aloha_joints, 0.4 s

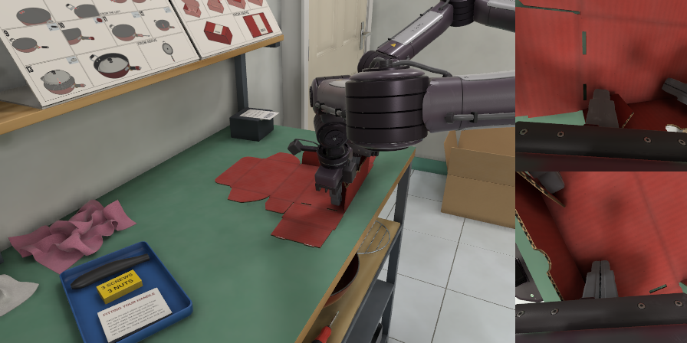R joints 102 25 -122 94 -47 11 87, 512 -47 17, 7 25 -96, 96 -28 -1, 0. L joints 89 36 -102 95 -63 5 151, 498 77 23, 3 -28 -96, 2 -96 28, 0. Torso joints 716. Base. Camera 207 863 512, 48 -75 -44, -85 -52 -5
[1.551, 0.624, -1.776, 1.660, -1.093, 0.086, 2.633, 0.00, 1.787, 0.428, -2.129, 1.636, -0.822, 0.191, 1.522, 0.00, 0.716, 0.000, 0.000, 0.000]

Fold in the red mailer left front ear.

[1.528, 0.633, -1.750, 1.716, -1.081, 0.052, 2.723, 0.00, 1.765, 0.421, -2.137, 1.621, -0.809, 0.183, 1.519, 0.05, 0.715, 0.000, 0.000, 0.000]
